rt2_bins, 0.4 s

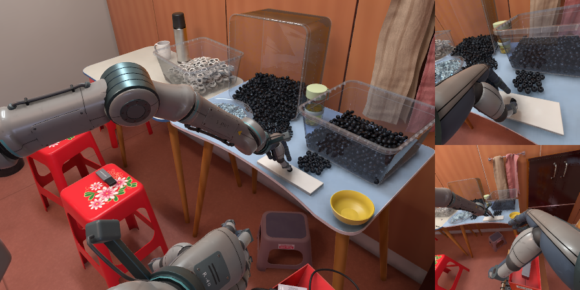R 450 37 309, -28 67 -69, 91 41 3, 93, tips 15 -10 122, 21 103 119, 4 105 123, -13 105 119, -28 101 98. L 701 512 48, 46 -9 -88, -27 -96 -4, 7, tips 15 -29 122, 15 -66 123, 6 -36 86, -8 -31 78, -18 -32 70. Camera 484 -259 686, 1 81 -58, 100 -6 -6

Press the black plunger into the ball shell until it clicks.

0 128 128 128 128 128 128 0 128 128 128 128 128 128 128 128 128 128 128 128 128 128 128 127 131 133 167 142 99 236 128 128 128 128 128 128 128 128 128 128 128 128 128 128 128
